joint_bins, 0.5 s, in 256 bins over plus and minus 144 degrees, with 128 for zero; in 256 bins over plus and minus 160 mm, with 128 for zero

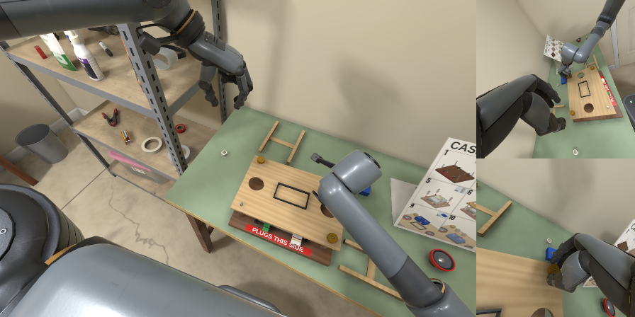R joints 17 33 -43 113 0 -93 76, 531 -158 931, -1 -1 -100, 89 -45 -1, 21, tips 16 27 123, 25 66 125, 6 64 124, -14 43 56. L joints 86 98 -70 128 126 -56 -25, 470 179 1197, -1 0 -100, -34 94 0, 32, tips 17 -22 123, 26 -71 125, 6 -71 125, -13 -40 66. Torso joints 747. Base. Camera 120 26 1493, 56 20 -80, 34 -94 0

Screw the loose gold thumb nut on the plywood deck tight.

131 147 129 131 164 159 80 79 129 126 128 128 130 127 128 133 128 128 126 134 128 128 128 128 128 128 128 86 128 128 128 128 128 128 128 128 128 128 128 128 128 128 128 128
